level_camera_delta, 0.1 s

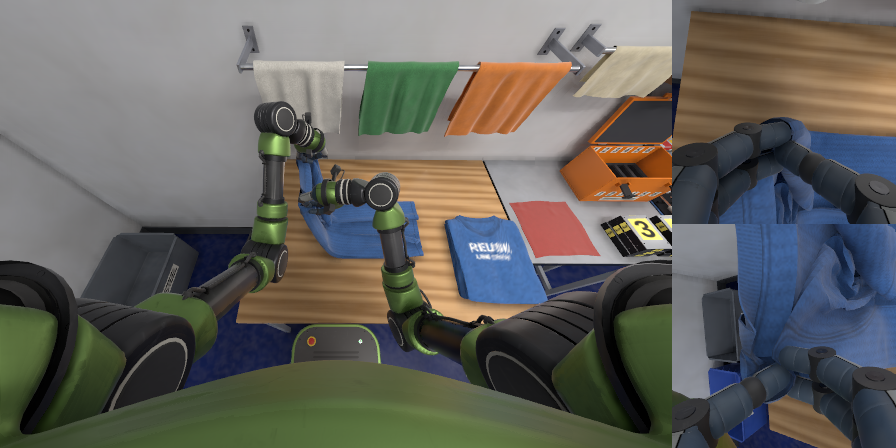R -72 537 365, -53 81 26, 84 54 3, 0, tips 0 -5 140, 12 5 143, -12 7 144. L -76 536 560, -4 91 42, 100 4 0, 0, tips 0 2 139, 12 -4 143, -12 -6 144. Base. Head 0 60. Camera 1644, 0 87 50, 100 0 0

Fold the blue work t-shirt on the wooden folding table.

R503500500500500500500t500521487i500482491m500480490 L503500500501499501500t500481488i500518491m500521488 B498448501
